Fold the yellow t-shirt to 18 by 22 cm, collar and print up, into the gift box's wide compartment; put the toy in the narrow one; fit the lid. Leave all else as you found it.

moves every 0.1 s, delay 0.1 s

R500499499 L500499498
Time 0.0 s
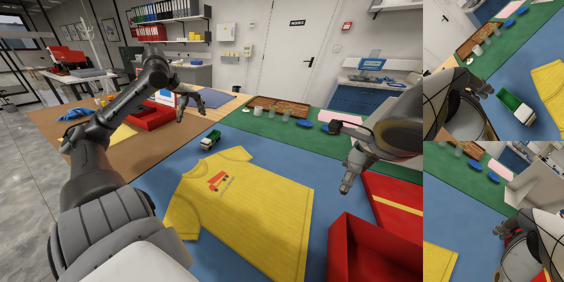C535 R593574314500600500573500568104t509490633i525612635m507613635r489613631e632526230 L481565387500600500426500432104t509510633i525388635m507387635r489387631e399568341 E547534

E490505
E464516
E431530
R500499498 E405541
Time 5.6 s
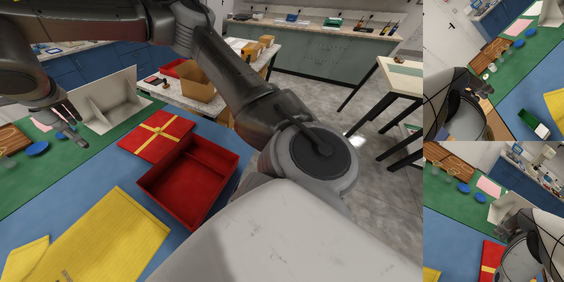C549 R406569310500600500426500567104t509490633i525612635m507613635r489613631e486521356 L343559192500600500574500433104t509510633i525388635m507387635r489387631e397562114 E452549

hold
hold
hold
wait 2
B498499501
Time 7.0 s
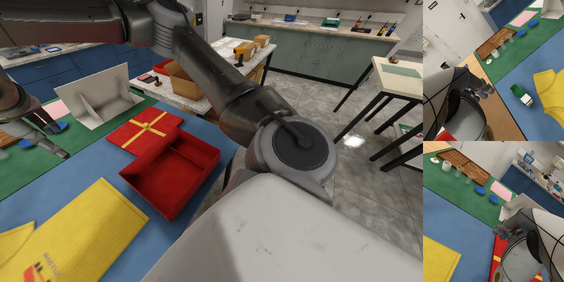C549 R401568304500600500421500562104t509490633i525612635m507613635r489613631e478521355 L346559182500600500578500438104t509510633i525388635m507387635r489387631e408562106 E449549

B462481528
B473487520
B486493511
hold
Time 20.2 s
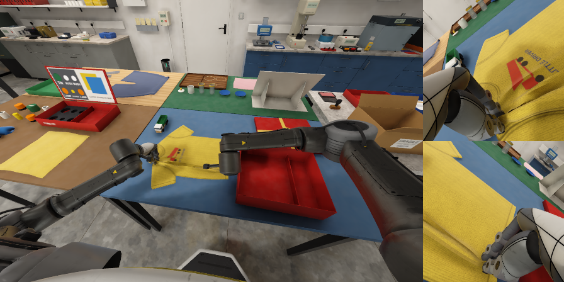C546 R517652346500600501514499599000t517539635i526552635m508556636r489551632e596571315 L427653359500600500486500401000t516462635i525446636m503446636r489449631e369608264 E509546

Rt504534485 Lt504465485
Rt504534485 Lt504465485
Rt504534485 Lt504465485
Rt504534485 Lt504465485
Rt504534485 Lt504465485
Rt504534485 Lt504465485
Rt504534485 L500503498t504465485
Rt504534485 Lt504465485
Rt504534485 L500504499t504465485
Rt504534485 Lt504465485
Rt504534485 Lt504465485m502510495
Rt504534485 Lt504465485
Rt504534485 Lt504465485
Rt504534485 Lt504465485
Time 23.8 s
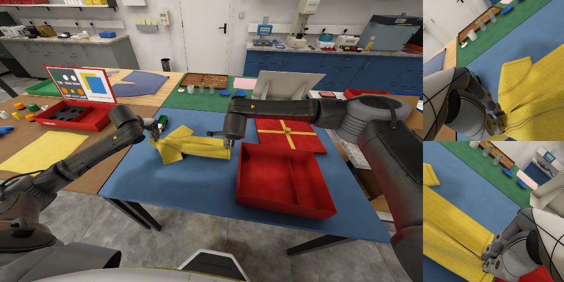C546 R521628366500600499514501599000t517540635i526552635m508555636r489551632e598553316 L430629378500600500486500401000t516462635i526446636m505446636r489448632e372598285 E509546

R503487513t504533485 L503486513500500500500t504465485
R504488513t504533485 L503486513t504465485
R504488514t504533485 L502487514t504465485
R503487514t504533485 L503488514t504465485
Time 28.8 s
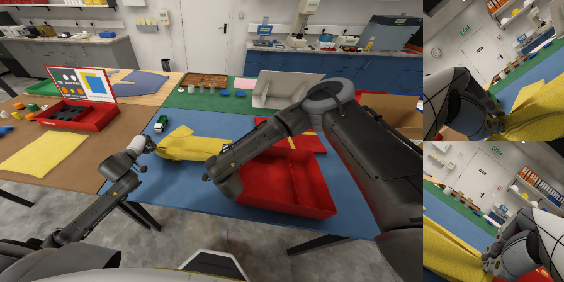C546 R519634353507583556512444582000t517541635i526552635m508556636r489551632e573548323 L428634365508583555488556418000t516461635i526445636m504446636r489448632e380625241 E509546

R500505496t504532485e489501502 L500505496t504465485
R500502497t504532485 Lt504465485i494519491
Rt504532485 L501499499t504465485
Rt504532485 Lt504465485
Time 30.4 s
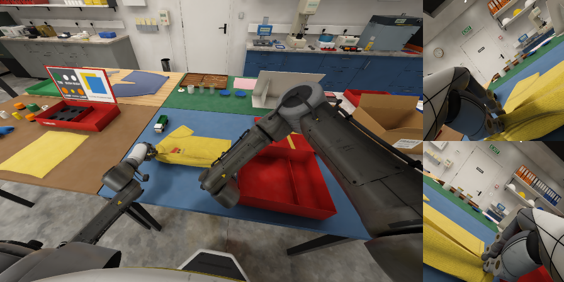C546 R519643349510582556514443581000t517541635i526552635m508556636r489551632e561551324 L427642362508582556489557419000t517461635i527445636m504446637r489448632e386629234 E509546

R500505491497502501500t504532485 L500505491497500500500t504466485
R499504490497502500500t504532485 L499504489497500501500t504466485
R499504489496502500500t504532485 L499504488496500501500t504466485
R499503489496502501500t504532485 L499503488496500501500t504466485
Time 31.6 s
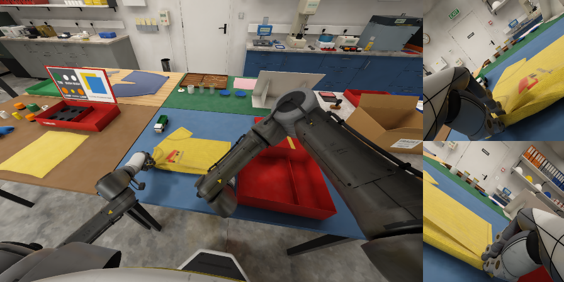C546 R517649338509590543519456588000t517541635i526552635m508556636r489551632e558554324 L426649351506590543488544411000t517461635i527445636m504446637r489448632e379623229 E509546

Rt504532485 Lt504465485
Rt504532485 Lt504465485
Rt504532485 Lt504466485
Rt504532485 Lt504466485
Rt504532485 Lt504466485
Rt504532485 Lt504466485
Rt504532485 Lt504466485
Rt504532485 Lt504466485
Rt504532485 Lt504466485
Rt504532485 Lt504466485
Rt503528488i495487494m498491495r500502500 Lt504469487i494516493m501510495r500498500
Rt501512495i498500499m498502498r500511501 L500499499499500500500t501486494i498500499m502498497r500492500
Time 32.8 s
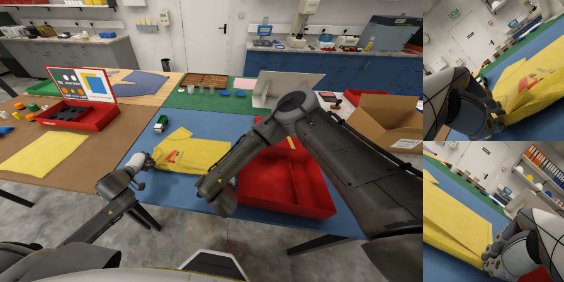C546 R517649338509590543519456588000t517541635i526552635m508556636r489551632e559554324 L426649350506590543488544411000t517461635i527445636m504446637r489448632e379623229 E509546

R500499498499501501500t498493499i500515501m499511500r500516500 Lt499505498i499488500m502485499r500479502
Rt498485500i500518501m499516500r500516500 L501500498498501500500t498512499i498485499m501482499r500485500
R501499497498500500500t497482500i499517500m500516499 L501500497498501501500t497515500i497483499m501484500
R500499496497500500500t498490500i499510499m500509499r500508500 L500499497497500501500i498489500m500493500r500494499
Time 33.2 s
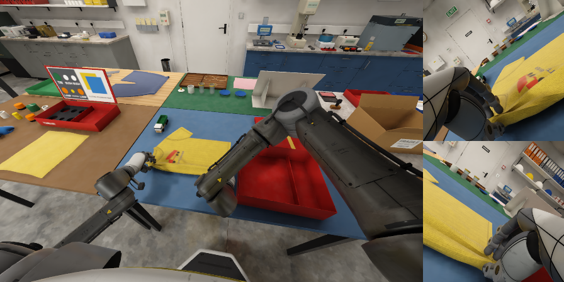C546 R517649337509591541520458588019t516533634i526568636m506568636r489568632e559554324 L426649350506591541487542410020t516467634i526433635m506430635r489431632e377622230 E509546

R500499495497500501500t500498500m500503500 L500498495496500501500t500503500i499496500
R500499494497500501500i500501500 L500498493496500500500
R500499492496500501500 L500499492496500500500t500499500
R500499492497500501500 L500498492497500501500
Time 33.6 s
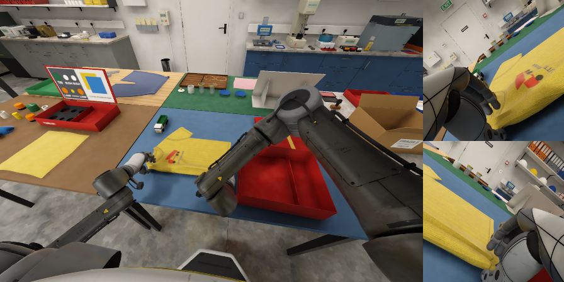C546 R517649334508593536521463591030t515527634i525574636m506574635r489574632e561553324 L425649347505593535487536408031t515473634i525426635m506426635r489426632e374618231 E509546

R500499495498500501500 L500499494
hold
hold
hold
R501494499499500500500t499497500i500503500m500503500r500504500 L501494499498500500500t499504500i500496500m500496500r500496500
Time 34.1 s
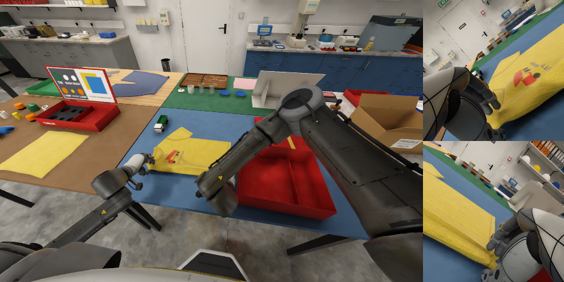C546 R516649333507594534521465591030t515528634i525574636m506574635r489574632e561553324 L425649346505594534487534407031t515473634i525426635m506426635r489426632e373618231 E509546

R501489499497499500500t499493500i500507500m500507500r500507500e500482501 L501488500497500500500t499507500i500493500m500493500r500492500
R501484499495498501500t499491500i500508500m500508500r500508500e498471500 L501483500496500501500t499508500i500492500m500492500r500492500
R501480499494498501500m500506500e503468499 L501480500495500501500
R502478501493498501500 L501478501493500501500
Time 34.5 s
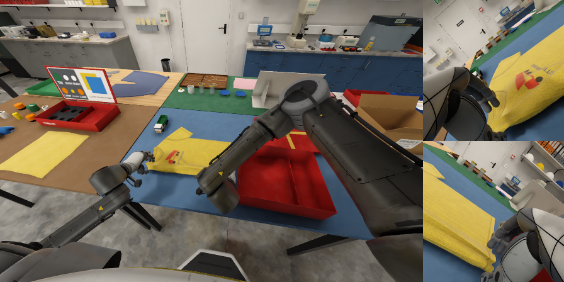C546 R516646333506595530520469593042t514522634i525580636m506580635r489581632e561546324 L425646346504595530487531406043t514479634i525419635m506419635r489419632e370614234 E509546

R503478504493498501500t500499500 L502476504492500501500
R503477511493498502500 L503476510492500501500
R503478517492498502500 L504477516493500501500
R504479523492498501500 L504479522493500501500
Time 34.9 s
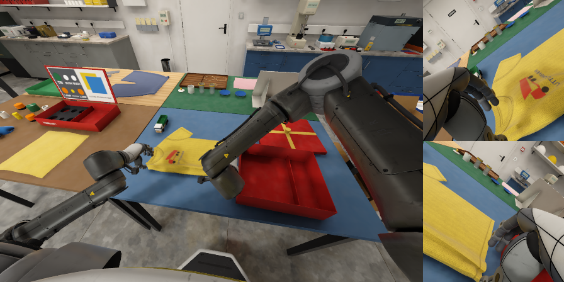C546 R517636335504598520517479596048t513518634i525583636m506583635r489583632e568532323 L426636348503598520487520403048t513481634i525417635m506417635r489417632e364605247 E509546

R505482526493498501500 L505481527493500501500
R505486528493498502500e527491493 L505485529493500501500
R506489529494498502500e525496494 L505488528493500501500
R506494527495499501500e515501497 L505493526495501501500
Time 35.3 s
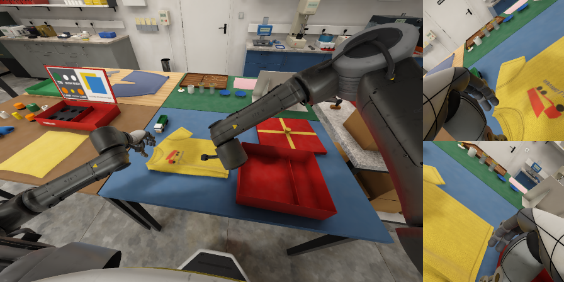C546 R518629346502600509515491598048t513518634i525583636m506583635r489583632e579524319 L427629359502600509486509401048t513481634i525417635m506417635r489417632e363598266 E509546

R505497525497500501500e508502499 L504496525
R504500524 L504499524499500500500
R504500524499500501500 L504500524
R505501525498500501500 L505501526499500500500
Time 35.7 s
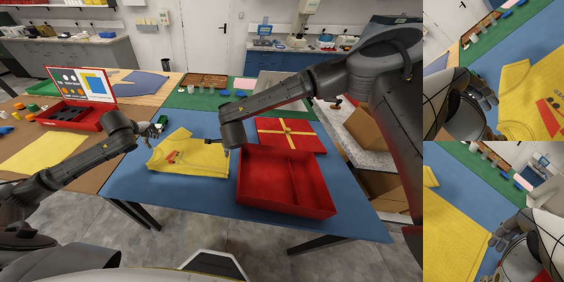C546 R520628358501600504514496599048t513518634i525583636m506583635r489583632e583524318 L429628371501600503486503401048t513481634i525417635m506417635r489417632e367596278 E509546

R506502525 L505501526499500500500
R505503523 L505502523499500501500
R504503519500500500500 L504502519
R503502514499500500500 L503502514500499500500
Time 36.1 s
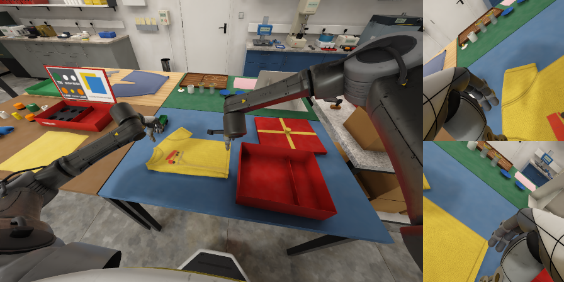C546 R522629369501600501514499599048t513518634i525583636m506583635r489583632e584527318 L430629382500600500485500401048t513481634i525417635m506417635r489417632e373597288 E509546

R502502510 L502501510
R501500505
L501499500
hold
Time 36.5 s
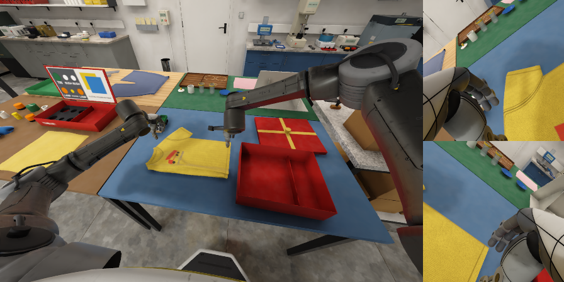C546 R522630374501600500514500599048t513518634i525583636m506583635r489583632e584529319 L431630387500600499486499401048t513481634i525417635m506417635r489417632e376597291 E509546

hold
hold
R501503500t500502500i500497500m500498500r500497499 L501502500t500498500i500502500m500502500r500502500
R501507501t501505500i500494500m500495500r500494499 L501506501t501495500i500505500m500505500r500506500
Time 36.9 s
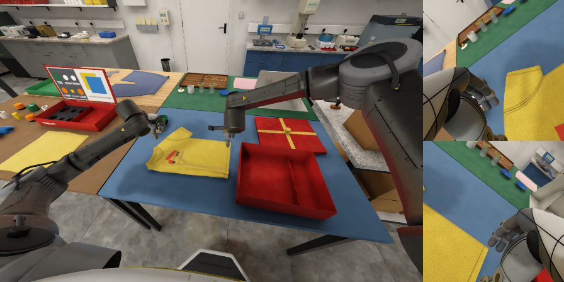C546 R522630374501600500514500599048t513518634i525583636m506583635r489583632e584529319 L431630387500600500486500401048t513481634i525417635m506417635r489417632e376597292 E509546

R501510502500500501500t501505500m500495500 L501510502m500505500
R500513503t501505500i500496500m500495500r500496500 L501513503t501496500i500505500m500505500r500505500
R500515503t499500500m500499500 L502514503t500501500i500501500m500501500
R500515503t500505499i500496499m500498499 L502515502t500494499i500503499m500502499
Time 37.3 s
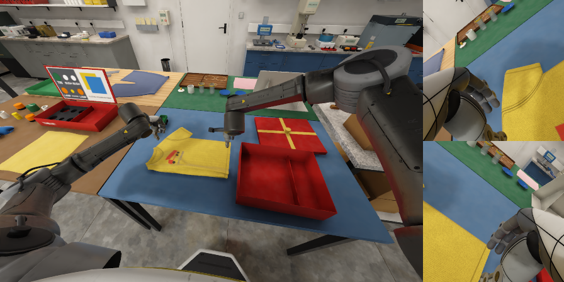C546 R522635376500600500514500599037t514523634i525577636m506578635r489577631e583532320 L431634389500600500486500401038t514476634i525422635m506422635r489423632e377599292 E509546

R501515502t500501500i500499500m500499500 L501515501t500500501i500501500m500501500
R501516501i500499500 L501515501t500499500
R500516500t500505500i500497500m500498500 L501516500500501501500t500494499i500504500m500503500
R501516499t500501500i500500499m501500500 L502515500t500499500i500501500m500501500
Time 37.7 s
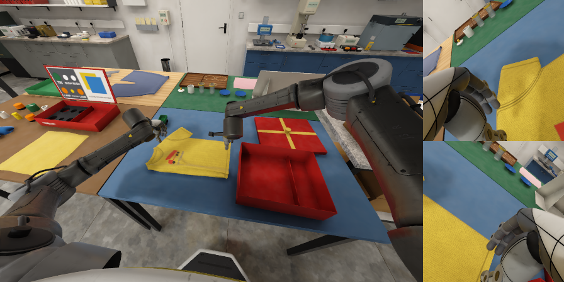C546 R522643377500600500514500599034t514525634i525574636m506576635r489576631e581540321 L431643390500600499486499401035t514475634i525424635m506424635r489424632e380604291 E509546

R501515499i500502500m501500500 L501514500
R501514499m500501500 L501514499
R501511499m499500500 L501511498i500499500
R501507498 L500508498
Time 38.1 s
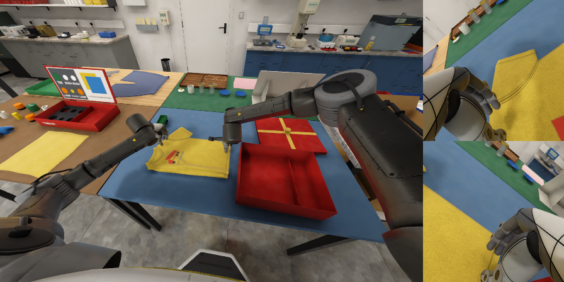C546 R522649377500600500514500599033t515527634i525575635m507576635r489576631e580543322 L432649390500600499485499401032t515474634i525425635m506425635r489424632e381606290 E509546

R501503498
hold
hold
hold
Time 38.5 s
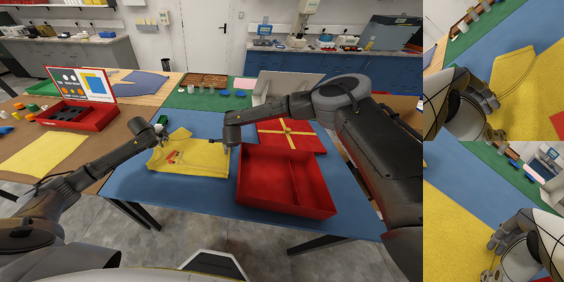C546 R522651377500600500514500599033t515526634i525576635m506576635r489576631e579545322 L431651390500600499485499401033t515474634i525425635m506425635r489424632e381607289 E509546

R501500499 L501500499
R501501499 L501501499
L501502499
L501502499
R500500499 L501503499
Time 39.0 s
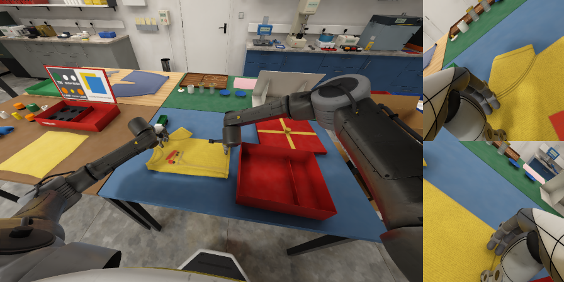C546 R522652377500600500514500599033t515526634i525576635m506576635r489576631e579545322 L432652390500600499485499401033t515474634i525425635m506425635r489424632e382607289 E509546

R500501499 L500503499
R501501499 L500504498
R501501499
Li500499501m500499501
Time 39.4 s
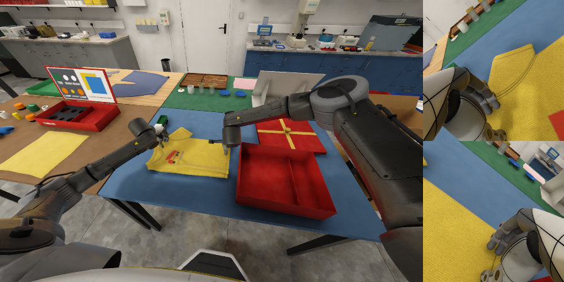C546 R522652378500600500514500599033t515526634i525576635m506576635r489576631e579546322 L431653390500600500485500401033t515474634i525425635m506425635r489424632e382608289 E509546

hold
R501501499 Lm501498501
Rt500499500m501500500
R501501499 L501503499
hold
R500502499
Rt500499501 Li501498500m500498500
hold
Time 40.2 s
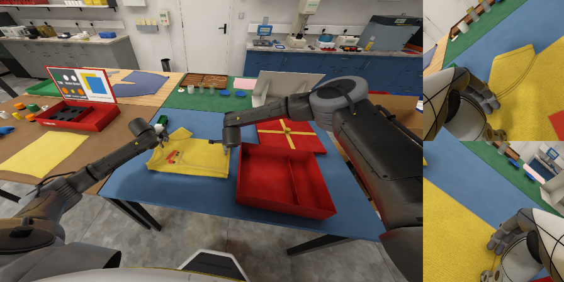C546 R522653378500600500514500599033t515526634i525575635m507575635r489576631e579547322 L432653391500600500485500401033t514474634i525425635m507425635r489424632e382608290 E509546

Lm499498500
R501502499m499500501
hold
Li500498501
Rt500499500 Lm500499501
R501502498t501504500i500497500m500496500r500497500 L500503498t501496500i500502501m500502501r500504500
R500502497t501506500i500495500m500495500r500496500 L500503497t501495500i500505500m500504500r500506500
R500502496m500495500r500496500 L500503495t501495500i500506500m500505500r500506500
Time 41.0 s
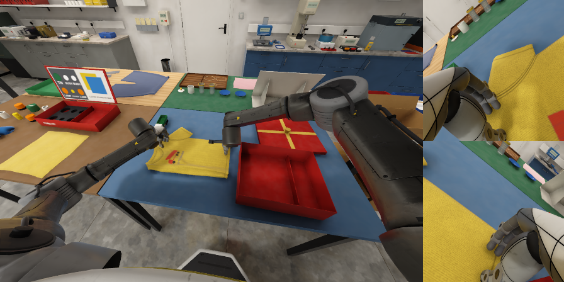C546 R522653378500600500514500599028t515528635i525573635m506572635r489574631e579546322 L432653390500600500485500401029t515471634i525426636m506426636r489427632e382608289 E509546

R500502495t501506500i500495500m500495500r500496500 L500504495t501495500i500507500m500506500r500506500
R500502495t501505500i500495500m500495500r500496500 L500503495i500506500m500505500r500506500
R500502495t501505500i500495500m500495500r500496500 L500504494t501496500i500507500m500505500r500506500
R501502495t501505500i500495500m500495500r500496500 L499504494t501496500i500507500m500505500r500506499
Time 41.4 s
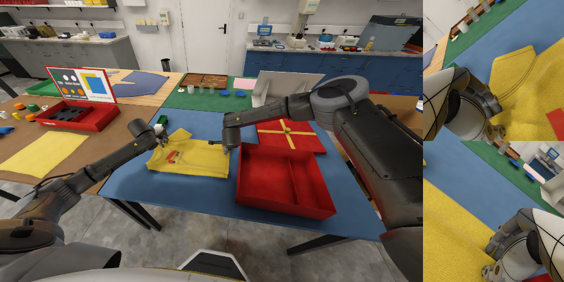C546 R522653376500600500514500599016t516534635i525567635m506566635r489569631e579546322 L431653389500600500485500401018t516467634i525433636m506432635r489434632e381608289 E509546

R501502496t501505500i500495500m500495500r500496500 L499504495t501496500i500506500m500505500r500506499
R500502496t501504500i500495500m500495500r500496500 L500504495t501496500i500507499m500505500r500506500
R500502495t501505500i500495500m500495500r500496500 L500504494t501496500i500507499m500505500
R500502495t501505500i500495500m500495500r500496500 L499504494t501496500i500506500m500505500r500505500
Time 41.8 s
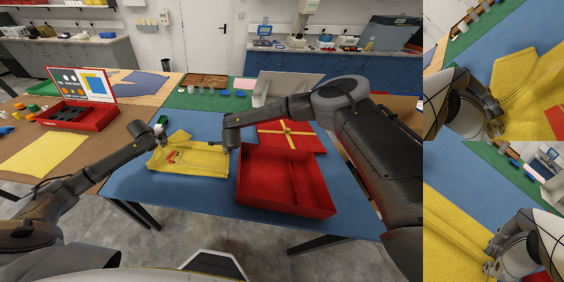C546 R522653375500600500514500599005t517540635i525561636m506560635r489564631e579546322 L431653388500600500485500401006t517462634i525441635m506438635r489442631e381608287 E509546

R500502495t501505500i500495500m500495500r500496500 L499504495t501496500i500505500m500505500r500506500
R500502496t501505500i500494500m500495500r500496500 L500504495t501495500i499506499m500505500
Rt501506499i500493499m500494499r500495500 Lt501494500m500505500
Rt501505499i500496499m500498499r500495500 Lt500497499i499503499m500501499
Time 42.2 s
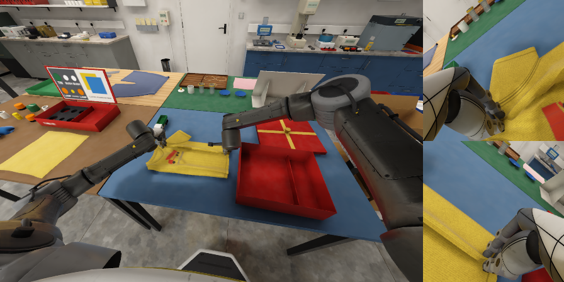C546 R521652374500600500514500599000t517542636i525557637m506557637r489559631e579546322 L431653387500600500485500401001t517461635i526445636m506442636r489447632e380608287 E509546

Rt502517494i498490496m500494497r500493500 Lt502485495i498509496m500505497r500501500
Rt503528489i496486494m500491496 L500504498t503474490i496516494m500509496
Rt505536484i495482492m499489494 Lt504466485i494520491m499511495
Rt505536484 Lt504467485i493519492
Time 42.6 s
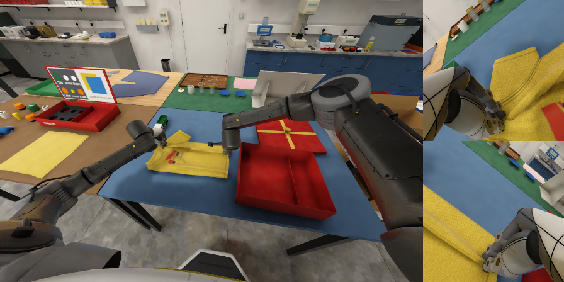C546 R521652374500600500514500599000t517541636i525554636m507556636r489552631e579546322 L431653387500600500485500401000t517460635i528447635m507442636r489448632e380608287 E509546

Rt505536484m499489494 L500504498500500500500t504467485i492517492
Rt505535484 Lt504467485
Rt504535484 Lt504467485
Rt505535484 Lt504467485
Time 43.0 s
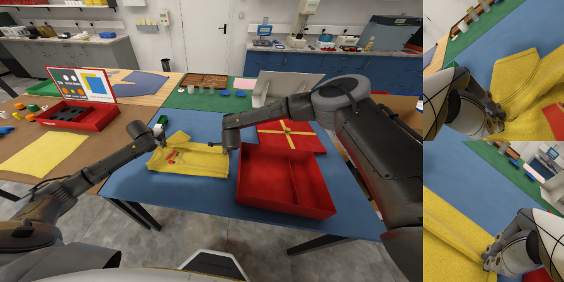C546 R521652374500600500514500599000t517543636i526553635m507555635r489552631e579546322 L431653387500600500485500401000t517460635i527447635m506444635r489449632e380608286 E509546

Rt505535484 Lt504467485
Rt504535484 Lt504467485
R501501498t504535484 L500502498t504467485
R501498498t504535484 L500500497t504467485
R501495497t504535484 L499496497t504467485
R501491496t504535484 L499492496t504467485
R501487495t504535484 L499488495500499500500t504467485
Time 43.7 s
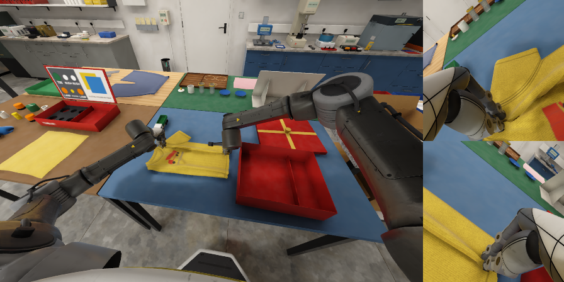C546 R522651373500600500514500599000t517543636i526553635m507555635r489552631e580544321 L431652385500600500486500401000t517460635i527447635m506444635r489449632e379608285 E509546

R501485495t504535484 L499485495t504467485
R501485494t504535484 L499484494t504467485
R501484493t504535484 L499483494t504467485
R500482493t504535484 L499482493t504467485
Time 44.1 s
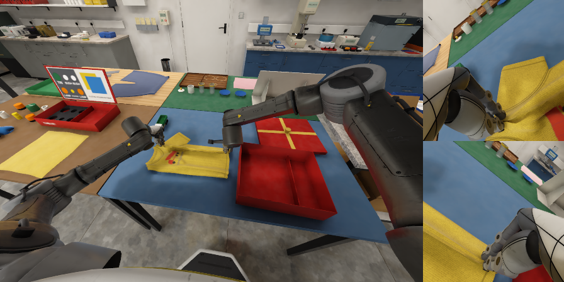C546 R522645371500600500514500599000t517543635i526553635m507555635r489552631e582540321 L430645384500600500486500401000t517460635i527447635m506444635r489449632e377605285 E509546

R500482492t504535484 L500481492t504467485
R500482491t504535484 L499482491t504467485
R499482491t504535484 L500483491t504467485
R499484490t504535484 L500483490t504467485
